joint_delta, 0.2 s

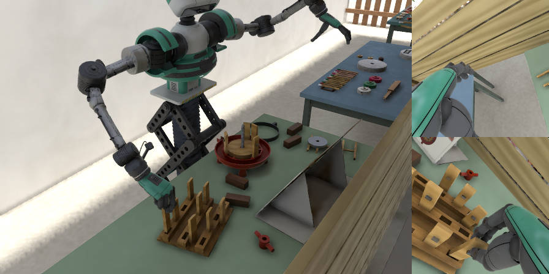R joints 81 96 -107 82 132 -34 -57, 393 -582 899, 3 1 -100, 96 26 3, 5, tips 14 35 124, 24 55 126, 6 56 125, -10 40 60, -21 40 54. L joints 55 75 -21 101 64 -92 32, 485 457 1193, -1 0 -100, -94 -34 1, 96, tips 15 32 111, 21 -125 111, 4 -125 113, -12 -126 108, -30 -122 88. Torso joints 325. Base. Camera 1065 -1177 1695, -54 66 -52, 78 62 -3

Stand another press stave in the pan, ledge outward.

R506532555533432454563495t503526489i497487495m499489494r500501497l500500498 Lt500500500i500500500m500500499r500499500l500500500 B500500500
